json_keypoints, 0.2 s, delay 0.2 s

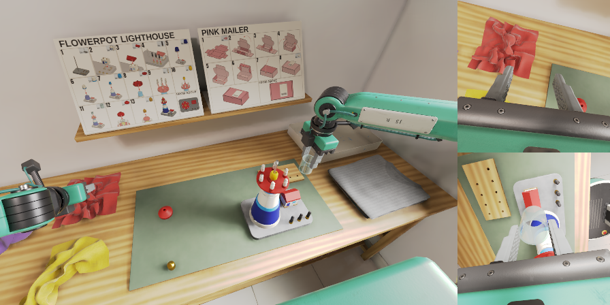R 516 -400 1073, 0 0 -100, -100 0 0, 43. L 599 328 1047, 74 6 -67, 8 -100 0, 61. Base. Head -15 44. Camera 134 -22 1553, 70 -18 -69, -26 -97 0
{"right": {"points": [516.0, -399.6, 1193.4, 547.7, -400.1, 1073.5, 484.9, -400.0, 1073.4]}, "left": {"points": [510.9, 320.1, 1127.4, 602.6, 287.4, 1046.5, 595.8, 368.0, 1046.6]}, "base": [0.0, 0.0, 0.000], "head": [-0.259, 0.763]}

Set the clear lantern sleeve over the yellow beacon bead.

{"right": {"points": [507.9, -328.9, 1286.4, 537.1, -329.1, 1166.3, 478.2, -329.0, 1166.4]}, "left": {"points": [511.0, 320.3, 1127.7, 602.8, 287.6, 1046.9, 595.9, 368.2, 1047.0]}, "base": [0.0, 0.1, 0.000]}
